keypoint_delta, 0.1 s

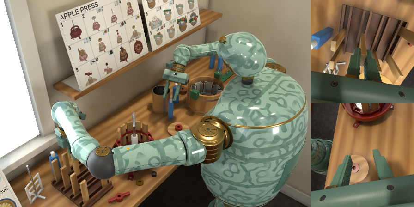R 72 873 1236, -27 75 -60, -91 -1 40, 41. L -305 904 893, 0 100 1, 79 1 -61, 9. Base. Camera 1057, 0 59 81, 100 -1 0

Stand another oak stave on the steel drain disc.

R500500500 L529469518494499509504499492 B500500500
